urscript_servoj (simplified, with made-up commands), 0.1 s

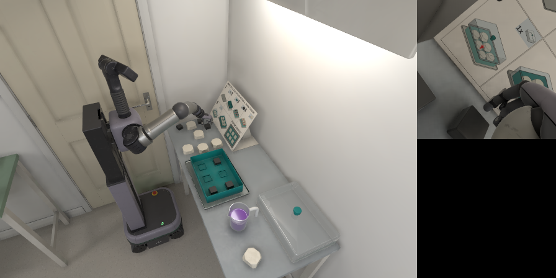R joints 114 -4 47 81 80 48 -85, 558 107 33, 0 0 -100, 100 0 0, 34, tips 12 7 104, 12 72 105, 5 36 62, -8 34 56. Torso joints 749. Base. Camera 132 -1125 1099, 24 69 -68, 93 -36 -3
servoj([1.9855, -0.0749, 0.8188, 1.4221, 1.3987, 0.8299, -1.4869])
rq_move(147)
set_thumb([0.012, 0.007, 0.104])
set_index([0.012, 0.072, 0.105])
set_middle([0.005, 0.036, 0.062])
set_ring([-0.008, 0.034, 0.056])
set_torso([0.749])
set_base([0.000, 0.000, 0.0000])

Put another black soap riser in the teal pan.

servoj([1.9628, -0.0847, 0.8025, 1.4161, 1.3719, 0.8166, -1.4592])
set_thumb([0.012, 0.006, 0.104])
